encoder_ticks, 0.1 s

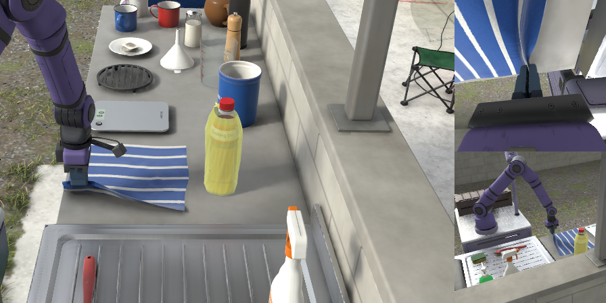R joints -52 40 11 116 -17 25 75, 496 400 43, 0 1 -100, 0 -100 -1, 2. Camera 683 -922 977, 10 84 -54, 99 -8 7
1459,2500,2173,3370,1860,2333,2902,2

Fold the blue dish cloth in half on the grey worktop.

1450,2482,2190,3314,1879,2412,2901,0
